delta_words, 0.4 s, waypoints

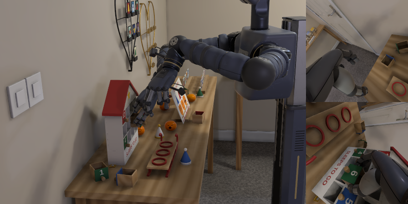R -79 524 1512, -56 79 26, -19 18 -96, 46, tips 15 15 124, 24 77 125, 6 75 125, -10 43 55, -22 42 51. L 1 399 1239, 0 100 0, 65 0 76, 72, tips 15 -3 124, 24 -90 125, 7 -90 125, -10 -40 66, -21 -39 59. Base. Camera 667, -1 29 96, 100 4 0

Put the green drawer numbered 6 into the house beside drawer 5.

R left 4 up 2 away 1 tipaway 0 close 15t501516498i500492499m500491498r501499501l501499501 L right 0 tipaway 0 close 1t500500500i501500500m500500500r500500500l500500500 B500500500
